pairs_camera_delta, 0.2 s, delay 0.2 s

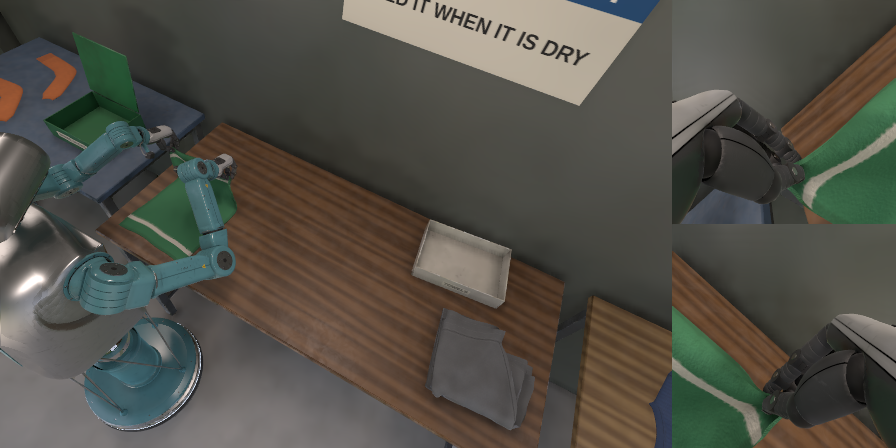R -384 -172 1303, 2 39 92, 48 -81 33, 0, tips 15 39 124, 21 50 126, 4 49 125. L -606 -280 1354, 2 39 92, -48 81 -34, 0, tips 18 -44 122, 21 -58 126, 3 -51 123. Base. Camera 1166, 10 -57 -81

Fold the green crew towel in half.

R: position x=-1 y=+1 z=-2 rotation rx=+0.2 ry=+0.1 rz=-0.1 thumb thumb_x=+5 thumb_y=+39 thumb_z=-22 index index_x=-3 index_y=-27 index_z=-15 middle middle_x=+1 middle_y=-13 middle_z=-8 | L: position x=-1 y=+0 z=-2 rotation rx=+0.1 ry=+0.1 rz=+0.0 thumb thumb_x=+3 thumb_y=-33 thumb_z=-19 index index_x=-2 index_y=+28 index_z=-14 middle middle_x=+2 middle_y=+8 middle_z=-4 | base forward=-101 left=-1 turn_left=+0.0
